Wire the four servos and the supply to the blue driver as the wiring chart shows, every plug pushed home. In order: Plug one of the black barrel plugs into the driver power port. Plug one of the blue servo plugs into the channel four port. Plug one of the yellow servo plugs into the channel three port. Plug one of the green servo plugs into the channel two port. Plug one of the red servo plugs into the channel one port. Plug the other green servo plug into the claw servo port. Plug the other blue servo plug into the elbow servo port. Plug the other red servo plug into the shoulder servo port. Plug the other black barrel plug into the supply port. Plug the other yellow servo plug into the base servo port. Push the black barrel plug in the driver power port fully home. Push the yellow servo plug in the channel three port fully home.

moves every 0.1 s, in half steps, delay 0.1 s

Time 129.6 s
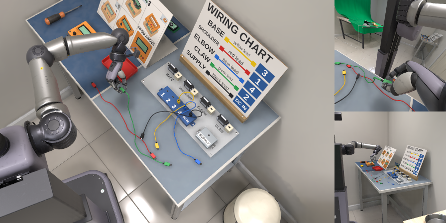C565 R467779406538583460428500431002t512529604i513550605m506537553r492536547e400734411

R462598545499510498500
R460596544
R463592541
R466582536
R472572529
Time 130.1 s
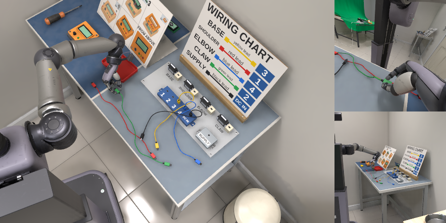C565 R458803418537582456423500436002t512529604i513550605m506537553r492536547e404740413

R479560521
R483550516
R488538511t501506498i501493498
R492530506500500500500t501503499i501496499m499500501r500500501
R495518503m499500502r500499502
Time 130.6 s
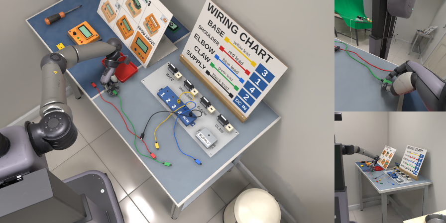C565 R454814422537582456423500436002t512529604i513550605m506537553r492536547e407748413

Rt501504499
Rm500500502r500499502
Rt500506498i501495498
Rt500507498i501494498
Rt500508498i501493498m500500499r500501499
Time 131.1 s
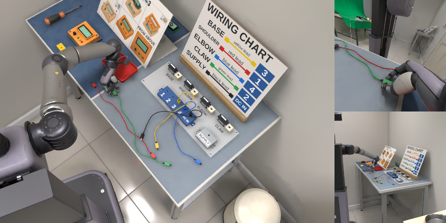C565 R453817422537582456423500436003t513528604i514550605m505537556r492535550e408749413

Rt500504499i500496499m500500499r500500499
Rt500499500i499500500m500500499r500499500
Rt500498500i500502500m500500501r500499501
Rt500497500i500503500m500500501
Rt500495500i500504500
Rt499494500i499505500m500500502r500500501
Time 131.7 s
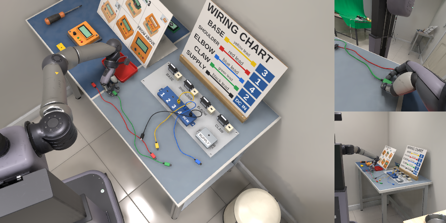C565 R453817422537582456423500436005t514528604i514552605m505537555r492534550e408749413

Rt499493500i499506500m500499504r500500503
Rt498493501i499506501r500500504
Rt498494501i499506501m500500504r500500504
Rm500500502
R498496499i499504500m500500502
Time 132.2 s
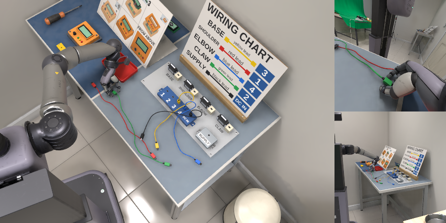C565 R453817422537582456423500436013t513521604i513557605m505536559r492534553e408749413

R500486500m500500502
R501478498510500507500t498498500
R502472494527500521500t500501500i500498500
R503472490540500533500t500503500i500497500
R505474489549500540500t501503500
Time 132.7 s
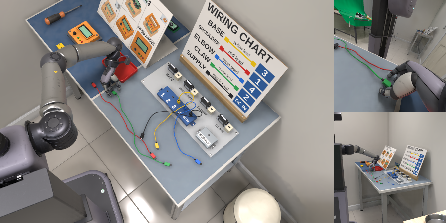C565 R453814423533586461423500436018t512518605i512561605m505536562r492534555e407745413

R505476489551500540500i500498500
R505476491551500540500
R505480491551500540500
R507488492551500540500
R507496490550500542500
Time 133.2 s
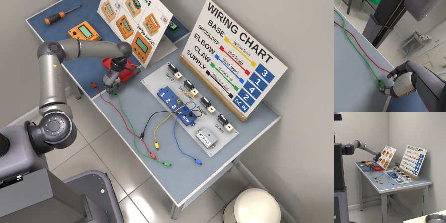C565 R454810422504600496423500436014t513521605i512558606m505536562r492534555e410730414

R505500491552500543500
R505500491553500541500
R505500491553500541500
R505502491551500540500
R505504491551500540500
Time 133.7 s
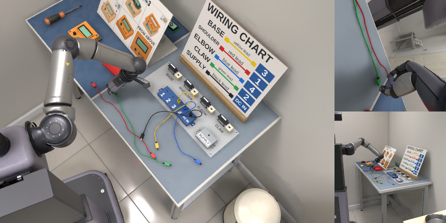C565 R454809422475592530423500436014t513521605i512558606m505536562r492534555e425723414

R504504493542500533500
hold
R499498498512500508500
hold
hold
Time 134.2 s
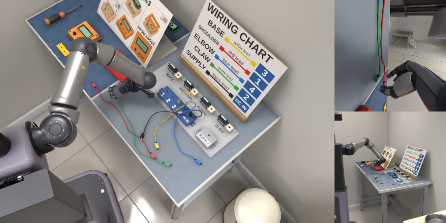C565 R454809421455571554423500436014t513521605i512558606m505536562r492534555e439724413

hold
hold
hold
R499500498
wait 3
R498478499488498492500
R496458501478498483500
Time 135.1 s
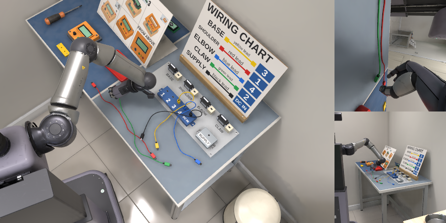C565 R454809421455571555423500436014t513521605i512558606m505536562r492534555e439724412

R493438504468498474500
R490438505465498471500
R493476504473498477500
R496524501485498487500
R498548499
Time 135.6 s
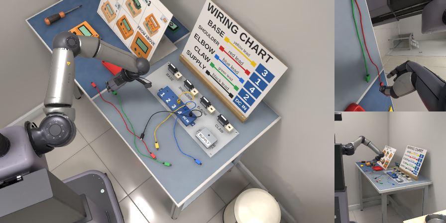C565 R454800421468587538424500435014t513521605i512558606m505536562r492534555e426717413

R500548500
R499528498
R499512498
hold
hold
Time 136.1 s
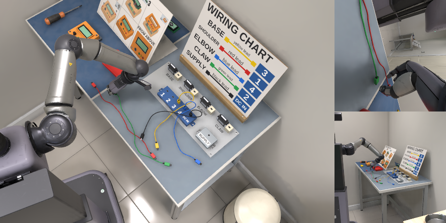C565 R454808421469588536424500435014t513521605i512558606m505536562r492534555e427723414

hold
R498512499
R496524499498498499500
R498532499
R498532499
R498526499
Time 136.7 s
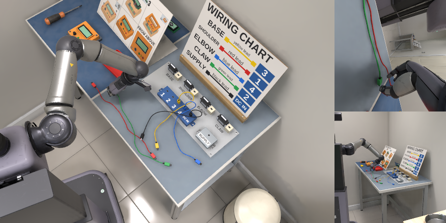C565 R454812422469588535425500434014t513521605i512558606m505536562r492534555e427725414

R499518498
hold
hold
hold
hold
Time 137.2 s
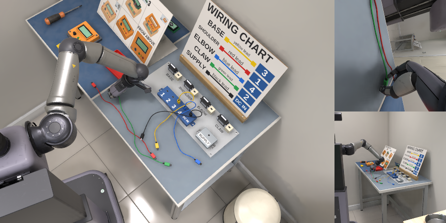C565 R454816421469588535425500434014t513521605i512558606m505536562r492534555e428728415

Rt500503499i500496499
Rt500508498i501491498m500500499r500500499
Rt500505500i500495500m500501500r500499501
Ri500497501m500500501
Rt500501501i500499501m500500501
Rt500503500i501495500
Rt500504500i501494500
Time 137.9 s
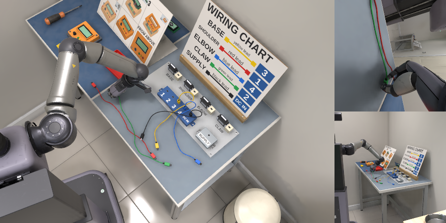C565 R454816421469588535425500434006t513526604i513552606m505537563r492533556e428728415

Rt500501500i500497500
Rt501507498i501494497m500500499r500501499
Rt501513495i502488494m500500497r500500498
Rt502518493i503484493r500500497
Rm500500497
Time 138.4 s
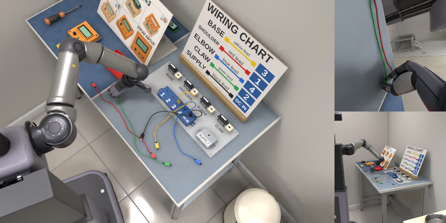C565 R454816421469588535425500434003t513528605i513549605m505537562r492534555e428728415

Rt502516494m500500497r500500498
Rr500500498
Rm500500497r500500498
hold
Rm500500497r500500498
hold
R498496499t502514495i502485494m500500498r500500498
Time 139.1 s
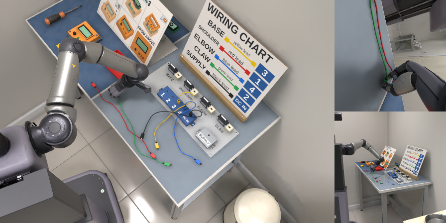C565 R454816421469588535425500434001t513529604i514549605m506537556r492534551e428728415

R498484499t502513496i502487495m500501498r500501498
R498466499499496498500t502512496
R501448498491480489500t501511497i501488496
R505434497482464478500i501489496r500501499
R515418492478452470500t501510497
